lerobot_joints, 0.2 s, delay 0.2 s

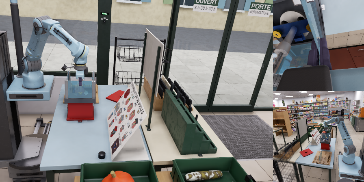R joints 61 33 14 80 -31 80 -67, 407 -444 1055, 0 0 -100, -2 -100 0, 3. Torso joints 503. Base. Camera 423 -1762 1625, 22 88 -42, 98 -20 9
{"j1.pos": 60.8, "j2.pos": 32.9, "j3.pos": 14.1, "j4.pos": 80.5, "j5.pos": -31.0, "j6.pos": 79.8, "j7.pos": -67.3, "grip.pos": 4, "t1.pos": 503.3, "forward.pos": 0.0, "left.pos": 0.0, "turn_left.pos": 0.0}

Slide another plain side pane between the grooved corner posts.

{"j1.pos": 60.8, "j2.pos": 32.9, "j3.pos": 14.1, "j4.pos": 80.5, "j5.pos": -31.0, "j6.pos": 79.8, "j7.pos": -67.3, "grip.pos": 25, "t1.pos": 503.3, "forward.pos": 0.0, "left.pos": 0.0, "turn_left.pos": 0.0}
